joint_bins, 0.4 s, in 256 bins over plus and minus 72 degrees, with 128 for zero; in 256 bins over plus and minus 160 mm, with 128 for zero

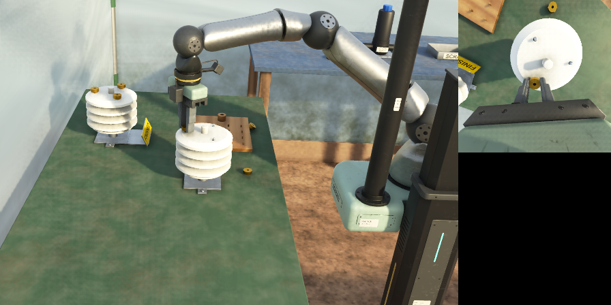R joints -61 55 61 64 -46 84 168, 41 637 165, 0 0 -100, -81 -59 0, 22. Torso joints 495. Base. Camera -1235 608 774, 88 -6 -47, -3 -100 6

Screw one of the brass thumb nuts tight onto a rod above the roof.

129 130 132 128 124 130 97 79 128 128 128 128
